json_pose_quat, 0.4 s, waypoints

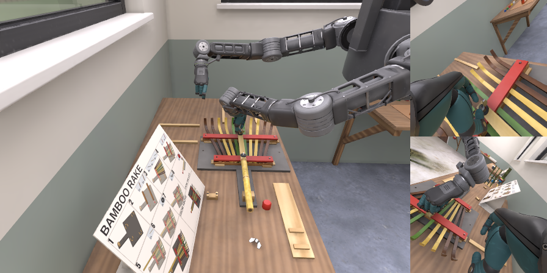R 665 -152 180, 0 0 -100, 0 100 0, 25, tips 16 19 106, 16 75 108, 6 43 74, -10 40 66. L 495 -51 59, 0 1 -100, 40 92 1, 8, tips 17 -30 106, 18 -63 108, 6 -43 74, -10 -40 66. Base. Camera 621 937 650, 3 -84 -54, -100 -4 0
{"right": {"position": [0.665, -0.152, 0.180], "rotation": [0.002, -0.001, -1.000, 0.001], "gripper": 0.025, "thumb": [0.016, 0.019, 0.106], "index": [0.016, 0.075, 0.108], "middle": [0.006, 0.043, 0.074], "ring": [-0.010, 0.040, 0.066]}, "left": {"position": [0.495, -0.051, 0.059], "rotation": [0.003, -0.205, -0.979, -0.006], "gripper": 0.008, "thumb": [0.017, -0.030, 0.106], "index": [0.018, -0.063, 0.108], "middle": [0.006, -0.043, 0.074], "ring": [-0.010, -0.040, 0.066]}, "base": [0.000, 0.000, 0.000]}

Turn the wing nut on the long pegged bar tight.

{"right": {"middle": [0.006, 0.043, 0.075]}, "left": {"position": [0.495, -0.052, 0.064], "rotation": [0.003, 0.122, -0.993, 0.003], "thumb": [0.018, -0.030, 0.107], "middle": [0.006, -0.044, 0.075]}}
